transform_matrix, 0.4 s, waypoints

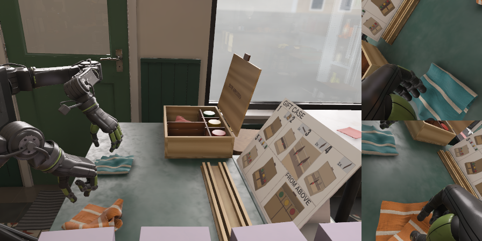R 421 -255 902, 0 1 -100, 77 64 0, 8, tips 15 30 124, 16 63 125, 6 44 74, -10 40 66, -22 39 60. L 427 45 882, -7 15 -99, -94 31 12, 43, tips 15 -18 124, 21 -76 126, 4 -76 125, -12 -77 121, -27 -79 109. Base. Camera 614 -832 1347, 9 92 -38, 100 -8 4
right matrix: -0.636 0.771 -0.001 0.421 0.771 0.636 0.006 -0.255 0.005 0.003 -1.000 0.902; gripper: 0.008; thumb: 0.015 0.030 0.124; index: 0.016 0.063 0.125; middle: 0.006 0.044 0.074; ring: -0.010 0.040 0.066; little: -0.022 0.039 0.060
left matrix: -0.325 -0.943 -0.075 0.427 -0.938 0.311 0.150 0.045 -0.118 0.119 -0.986 0.882; gripper: 0.043; thumb: 0.015 -0.018 0.124; index: 0.021 -0.076 0.126; middle: 0.004 -0.076 0.125; ring: -0.012 -0.077 0.121; little: -0.027 -0.079 0.109
base: 0.000 0.000 0.000

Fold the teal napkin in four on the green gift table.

right matrix: -0.636 0.771 -0.001 0.421 0.771 0.636 0.006 -0.254 0.005 0.003 -1.000 0.902; thumb: 0.016 0.030 0.124; index: 0.015 0.063 0.125; middle: 0.006 0.043 0.074
left matrix: -0.075 -0.996 -0.041 0.424 -0.991 0.070 0.112 0.061 -0.109 0.049 -0.993 0.881; gripper: 0.044
